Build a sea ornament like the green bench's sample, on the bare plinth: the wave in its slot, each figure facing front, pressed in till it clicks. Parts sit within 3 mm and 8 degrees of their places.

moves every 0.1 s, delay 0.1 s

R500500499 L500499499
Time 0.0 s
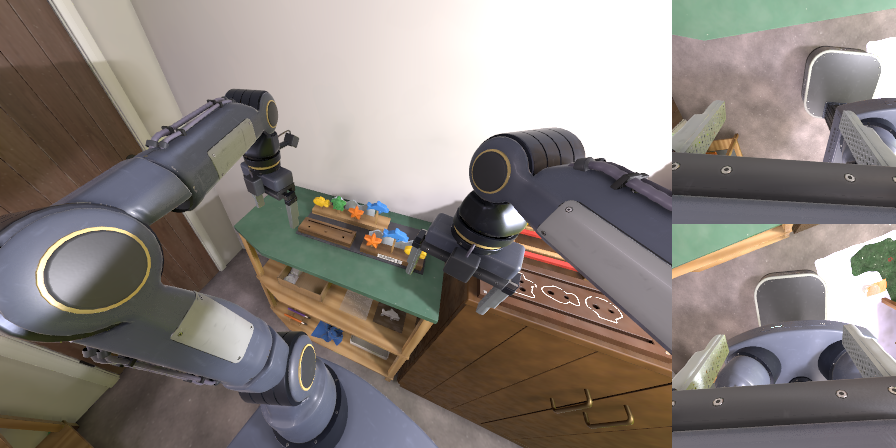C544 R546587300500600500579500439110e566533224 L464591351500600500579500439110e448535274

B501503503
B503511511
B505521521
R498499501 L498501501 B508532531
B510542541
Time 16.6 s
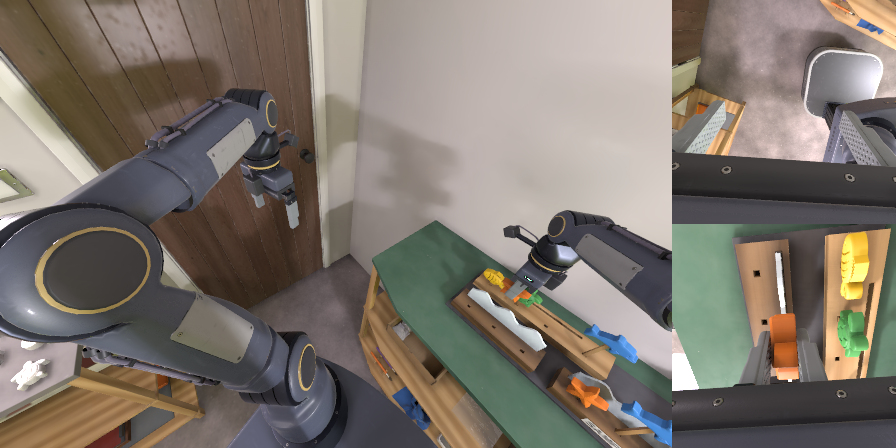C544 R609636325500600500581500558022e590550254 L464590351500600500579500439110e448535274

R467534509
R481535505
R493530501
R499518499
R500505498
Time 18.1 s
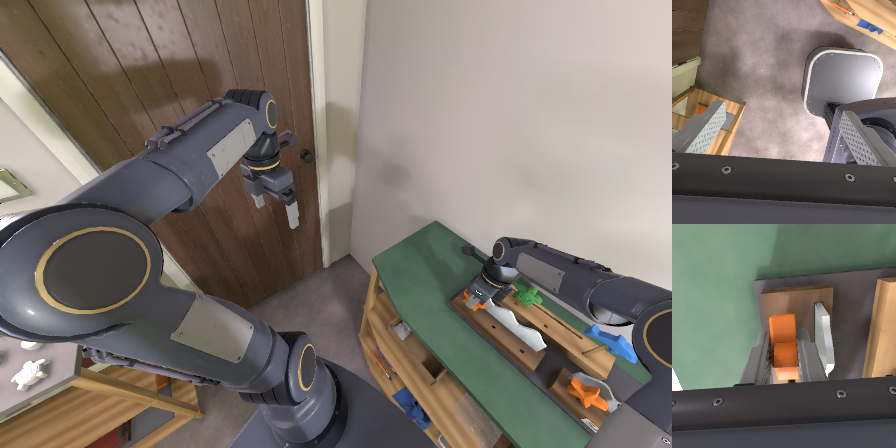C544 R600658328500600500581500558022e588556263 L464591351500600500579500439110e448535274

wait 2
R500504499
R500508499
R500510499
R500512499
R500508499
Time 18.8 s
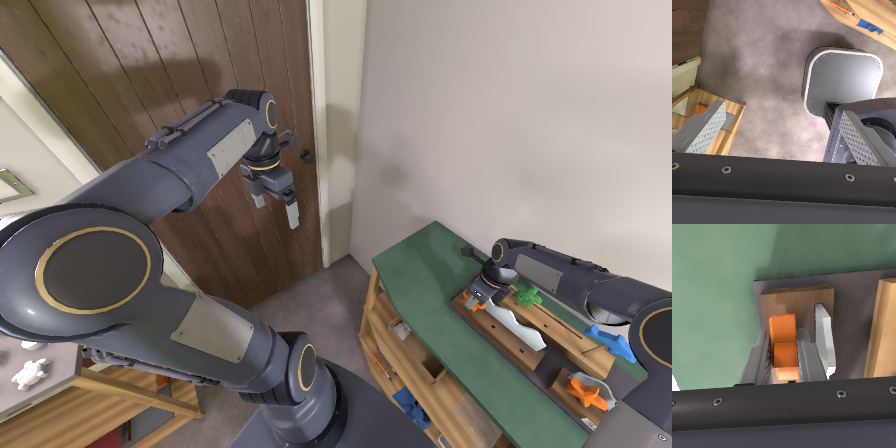C544 R600658329500600500581500558022e589556264 L464591351500600500579500439110e448535275

R500503499
R500499499
R499495499
R499494499
hold
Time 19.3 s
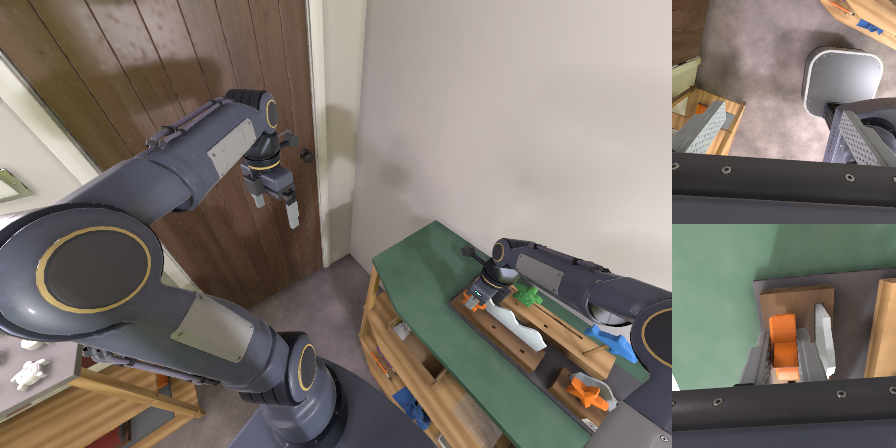C544 R600658328499600500582500558022e588555263 L464591351500600500579500439110e448535274

hold
hold
R500501499
R500503499500500499510
R501502499500500499509
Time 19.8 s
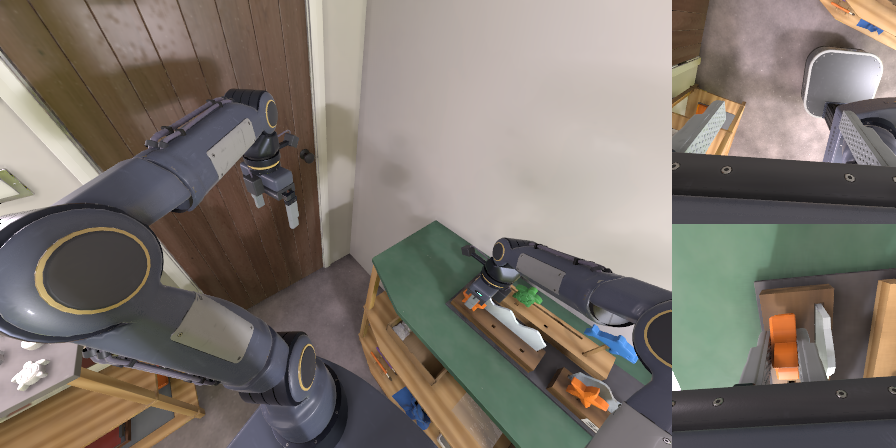C544 R600658328500600501581500558022e589556263 L464591351500600500579500439110e448535274

hold
R500499498500500500500
R500499498
hold
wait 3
R500487499
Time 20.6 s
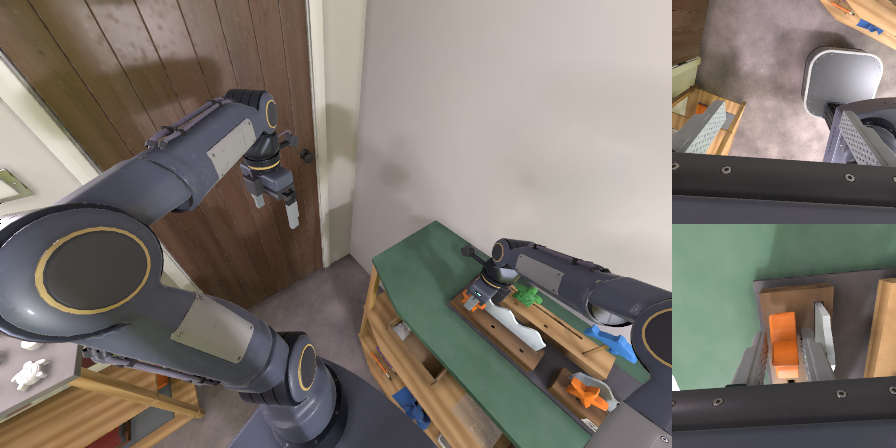C544 R600658328500600500582500558031e589556263 L464591351500600500579500439110e448535274

R500472499
R501460500
R505455503500500500507
R515458510
R526467517
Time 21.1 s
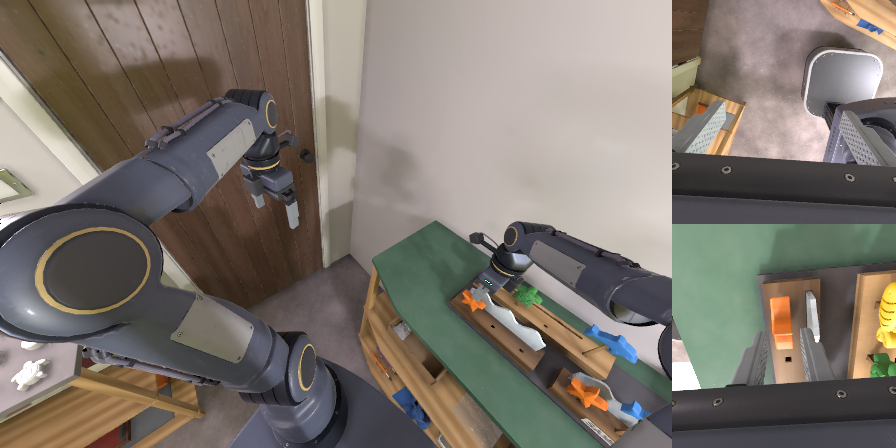C544 R602640330500600501582500558031e587551259 L464591351500600500579500439110e448535274

R535482523
R539498526
R538512526
R534520523
R523523515
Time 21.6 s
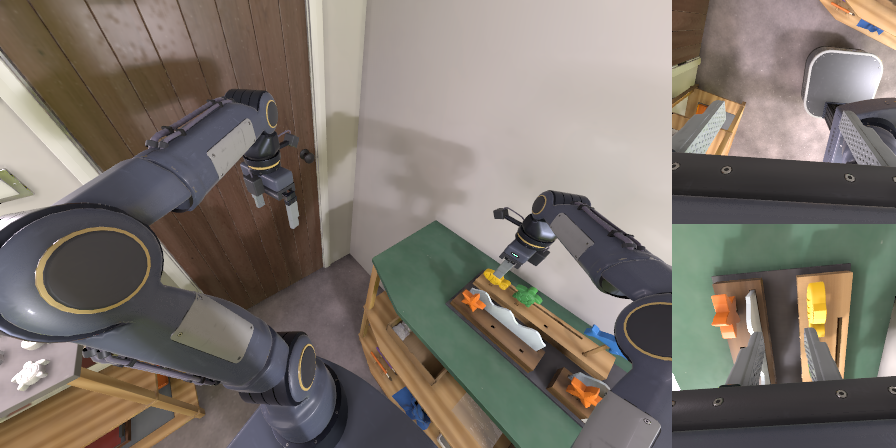C544 R620637343499600500582500558038e594567271 L464591351500600500579500439110e448535274

R512523508
R504513502
R501504499
hold
hold
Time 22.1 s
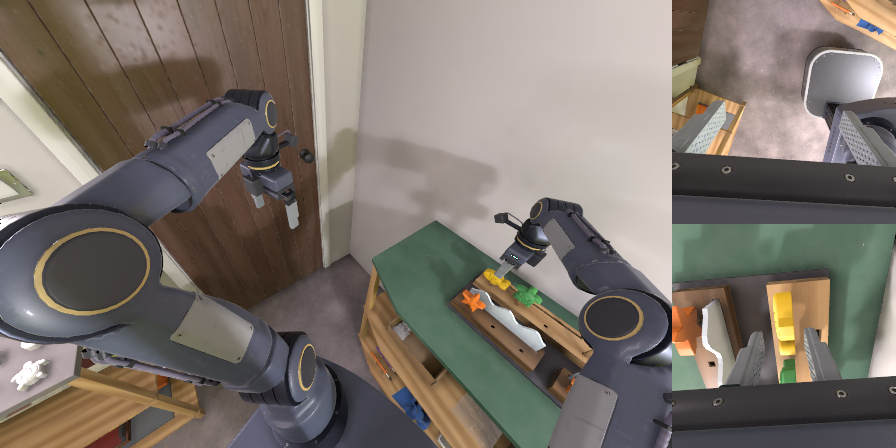C544 R625644346500600500581500558038e595572274 L463591351500600500579500439110e448535274

R500509499
R500518499
R500522499
R500521499
R500516499
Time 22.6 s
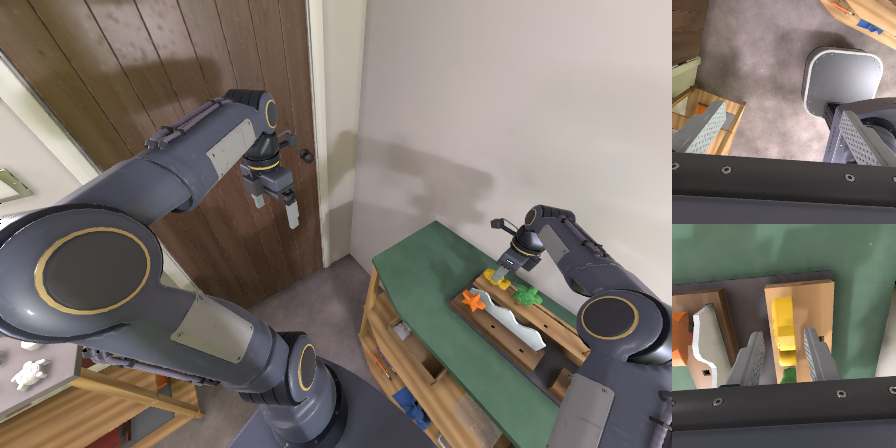C544 R625652346500600500582500558038e596575276 L463591351500600500579500439110e448535274

R500511499
R500506499
hold
hold
R500499499500500500462
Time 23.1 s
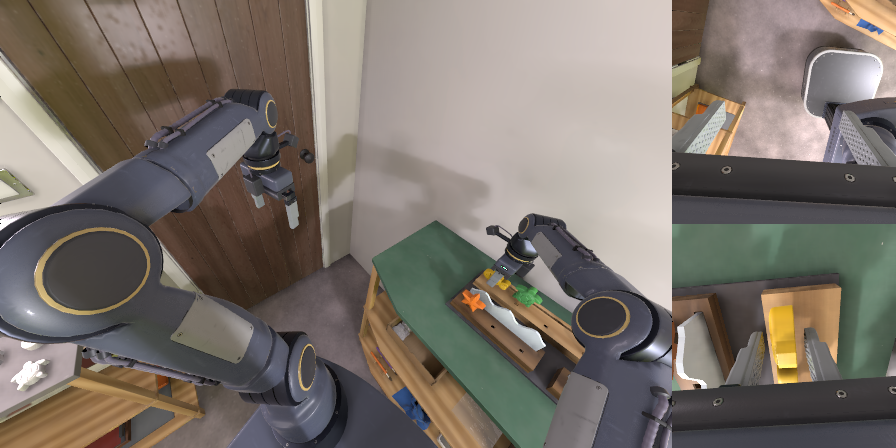C544 R625657346500600500582500558038e597576276 L463591351500600500579500439110e448535274

hold
hold
hold
hold
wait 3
R500488498
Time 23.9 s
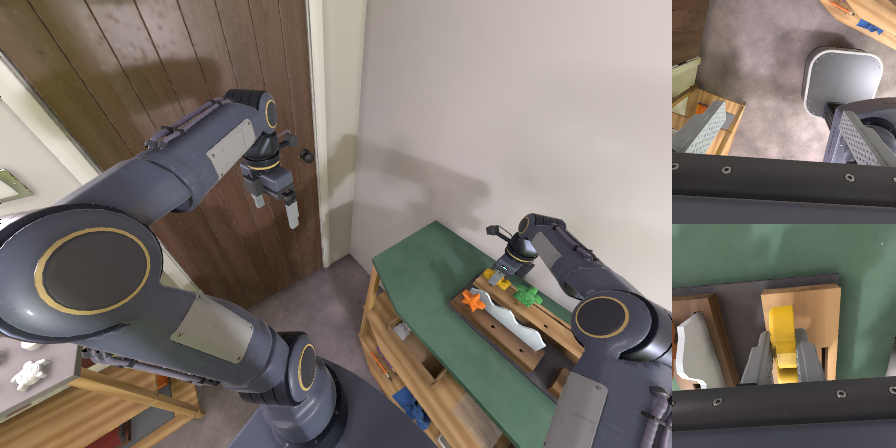C544 R625657346500600500582500558019e597576276 L463591351500600500579500439110e448535274

R500475498
R499461496
R499456491
R498458479
R498467465
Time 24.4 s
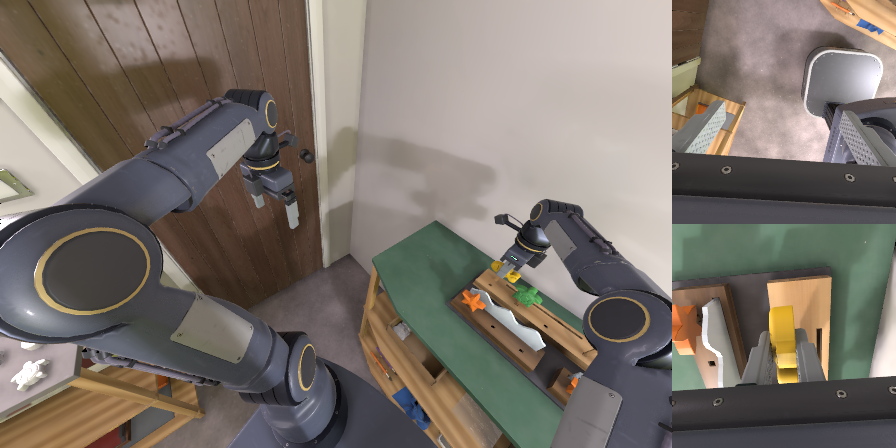C544 R625640344500600501581500558019e595567270 L463591351500600500579500439110e448535274

R497478454
R497487449
R496496449
R496501449
R496507450
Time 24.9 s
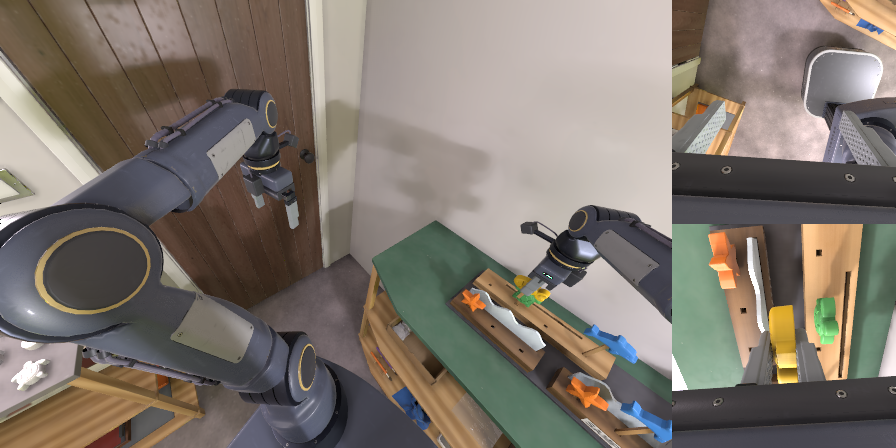C544 R623632319500600501581499558019e594549247 L464591351500600500579500439110e448535274

R497514453
R497526459
R497534469
R499533483
R499528492
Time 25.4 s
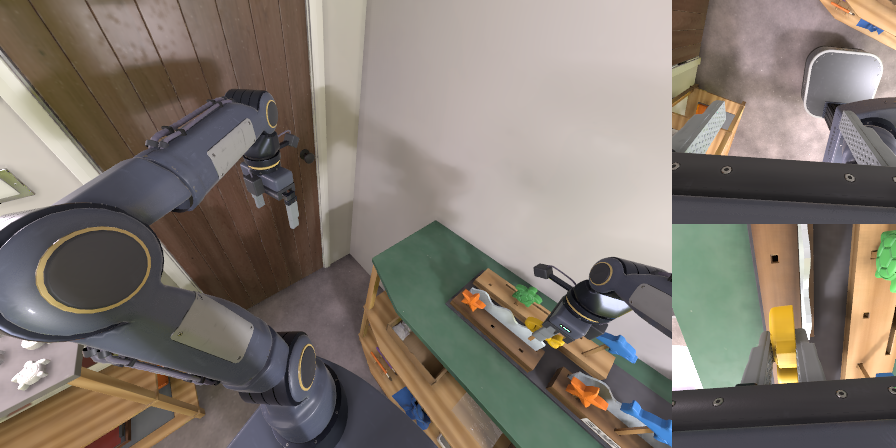C544 R622645299500600500581500558019e595546238 L464591351500600500579500439110e448535274

R499516498
hold
R500499499
hold
hold
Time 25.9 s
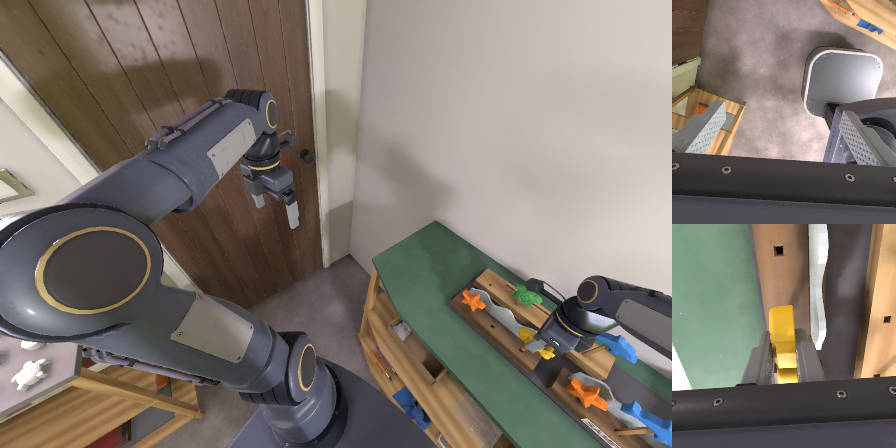C544 R622651298500600500582500558019e596547239 L464591351500600500579500439110e448535274

R500501499
R499504499
R499507499
R500508499
R500508499
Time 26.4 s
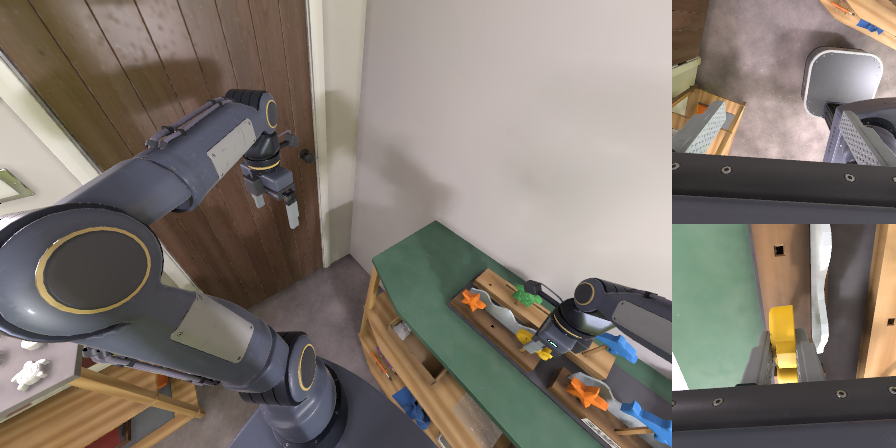C544 R622654298500600500582500558019e597548240 L464591351500600500579500439110e448535274

R500508499
hold
R499501499
hold
hold
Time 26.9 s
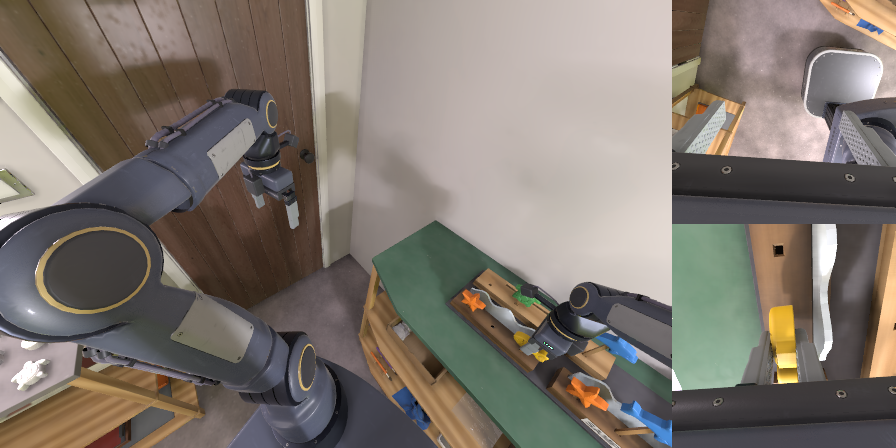C544 R622656298500600500582500558019e597548241 L464591351500600500579500439110e448535274

R500504499
R500508499
R500511499
R500513499
R500509499
R500504499
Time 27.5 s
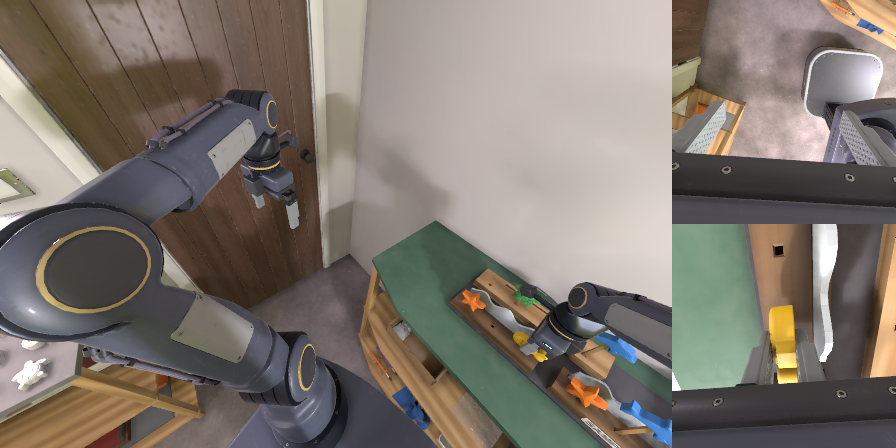C544 R622657298500600500581500558019e598549242 L464591351500600500579500439110e449535275

R500500499
R500496499
R500495499
Re496497501
hold
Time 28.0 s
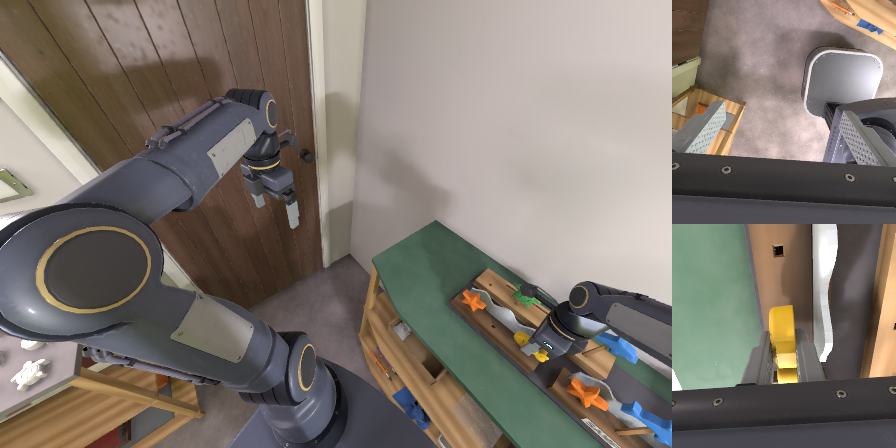C544 R622656298500600499581500558019e596548242 L464590351500600500579500439110e448535274

hold
R499500499
R499502500501500500511
R500502500
hold
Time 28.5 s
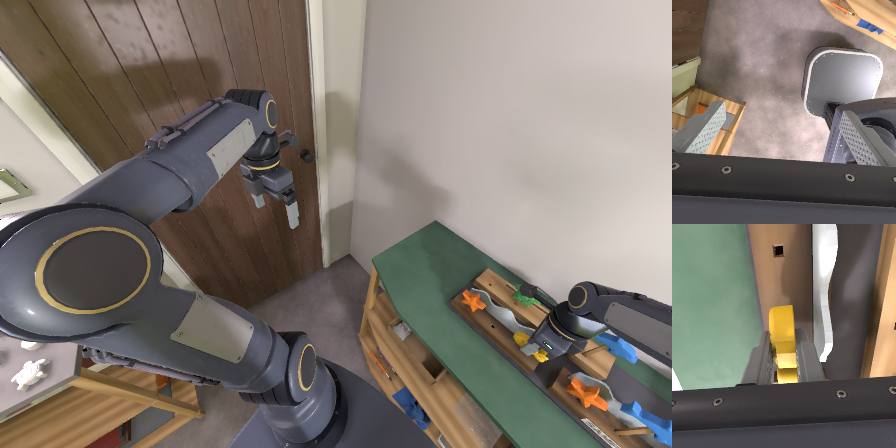C544 R622656298500600500581500558019e597548242 L464591351500600500579500439110e448535274

hold
hold
hold
hold
hold
R499487499
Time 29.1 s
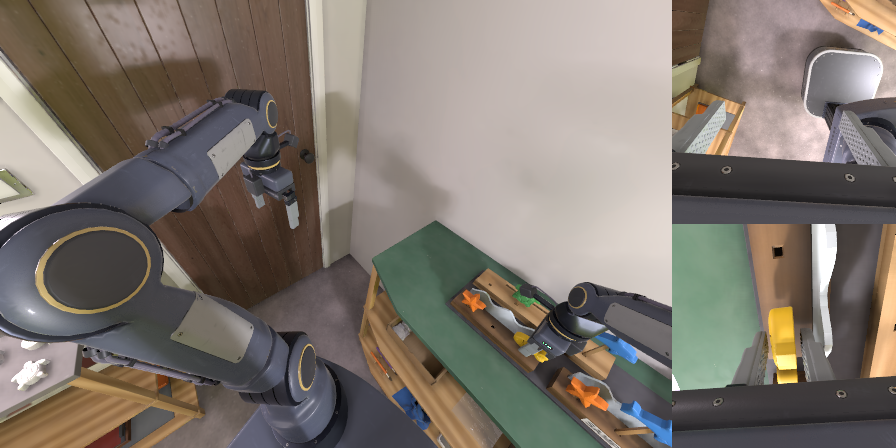C544 R622657298500600500581500558030e597548242 L464591351500600500579500439110e448535274

R500474499
R503462499
R507457498500500500507
R518459497
R530466497
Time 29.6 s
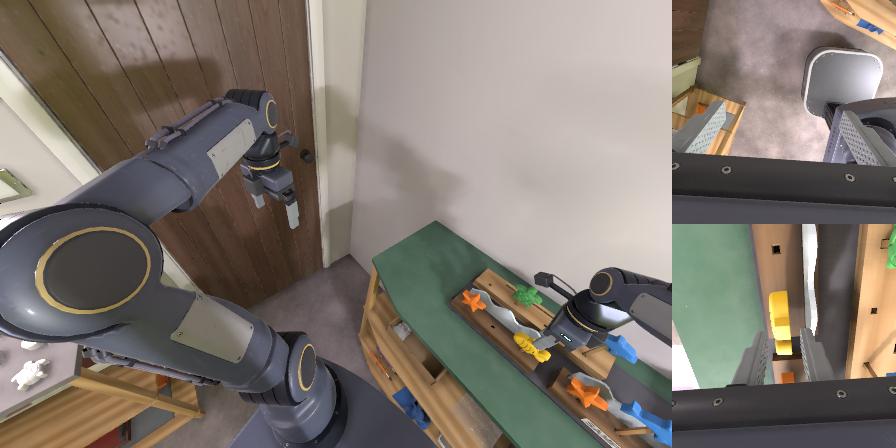C544 R623642298500600501582499558030e593544236 L464591351500600500579500439110e448535274

R539474497
R542482496
R546487495
R546491496
R546495496500500500500
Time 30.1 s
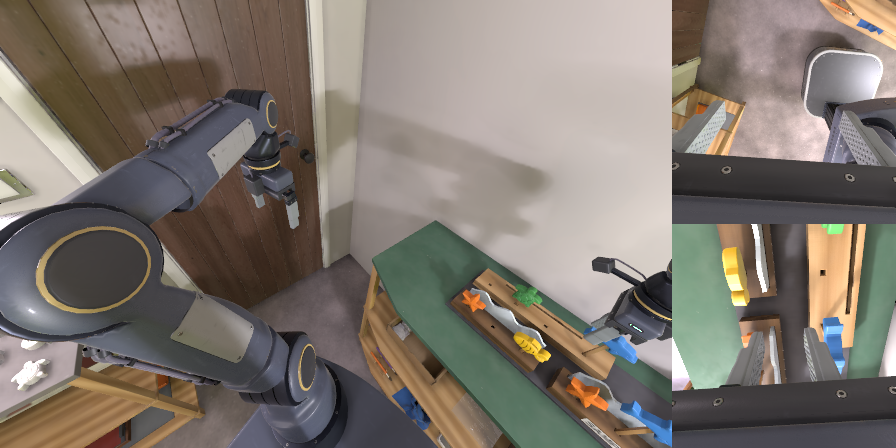C544 R647628296500600500581500558037e601549238 L464591351500600500579500439110e448535274

R540500496
R526505497
R513508498
R504506499
hold
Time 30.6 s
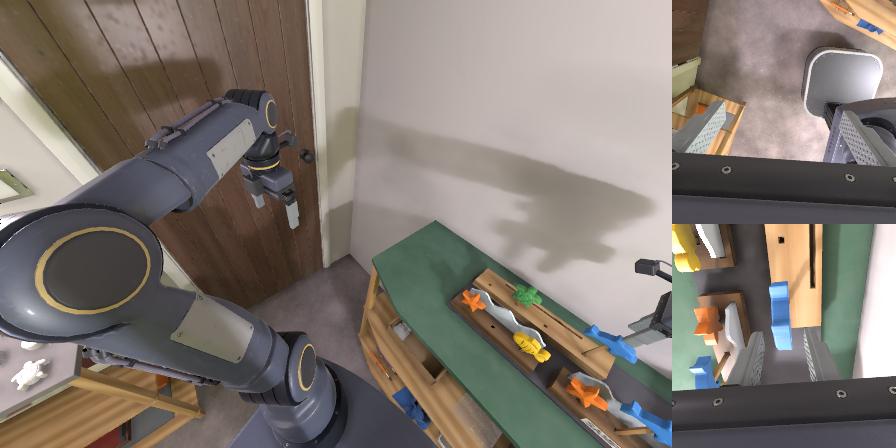C544 R662630295499600500581500558037e607556241 L463591351500600500579500439110e448535274

hold
hold
R499510500
R499520500
R499525499
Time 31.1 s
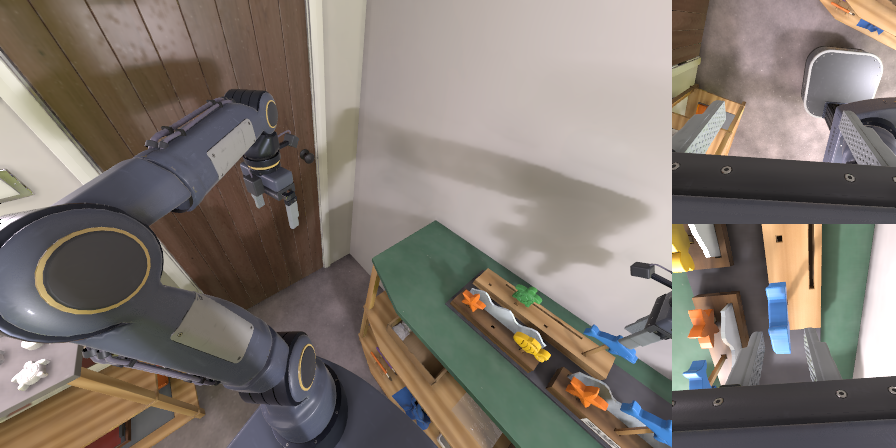C544 R661635295500600500581500558037e608557242 L464591351500600500579500439110e448535274

R500523499
R500519499
R500514499
R499506499
R499501499
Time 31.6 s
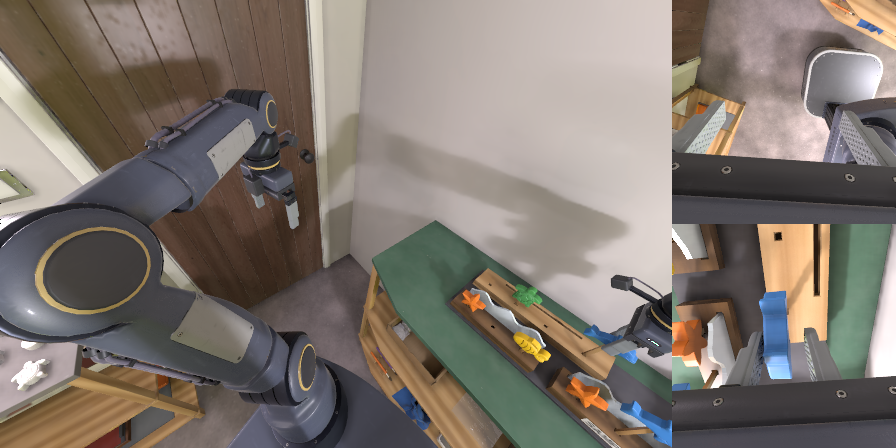C544 R662644295500600500581500558037e609559243 L463591351500600500579500439110e448535274

hold
R499499499500500500462
hold
hold
hold
hold
